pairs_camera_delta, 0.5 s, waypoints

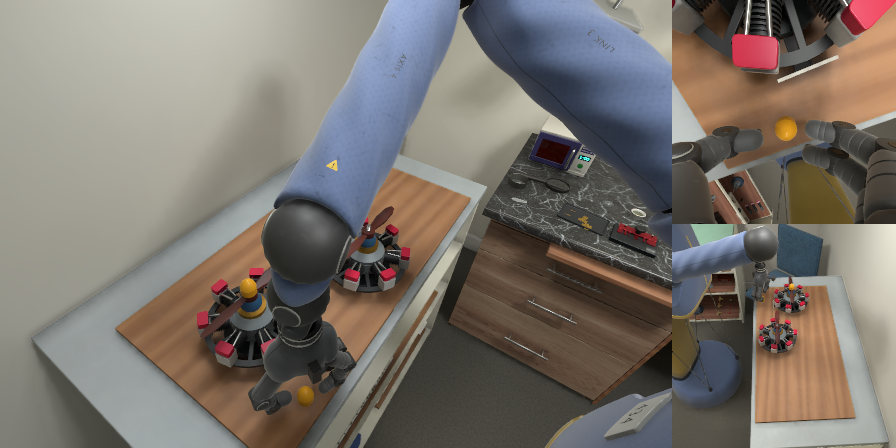R -54 280 627, -3 74 67, 86 -31 39, 43, tips 0 -34 159, 15 31 160, -15 31 160. Base. Camera 672, 4 -75 -66

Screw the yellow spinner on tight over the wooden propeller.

position x=-1 y=+19 z=+17 rotation rx=-0.3 ry=-0.4 rz=+0.4 grip=+1 thumb thumb_x=+0 thumb_y=+0 thumb_z=+0 index index_x=+0 index_y=+0 index_z=+0 middle middle_x=+0 middle_y=+0 middle_z=+0 | base forward=+0 left=+0 turn_left=+0.0
